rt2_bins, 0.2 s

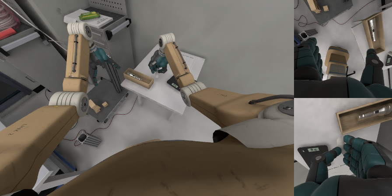R 662 -267 171, 24 1 -97, 84 51 21, 4, tips 0 -18 180, 43 12 183, 14 12 183, -14 12 183, -43 12 183. L 651 126 243, 6 -7 -100, 32 -94 8, 156, tips 0 97 180, 43 -93 183, 14 -93 183, -14 -93 183, -43 -93 183. Camera 91 -19 730, 50 -14 -85, -26 -97 0

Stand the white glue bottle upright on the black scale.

0 122 90 124 128 128 122 255 128 128 128 128 128 128 128 128 128 128 128 128 128 128 128 128 128 128 128 128 128 0 128 128 128 128 128 128 128 128 128 128 128 128 128 128 128
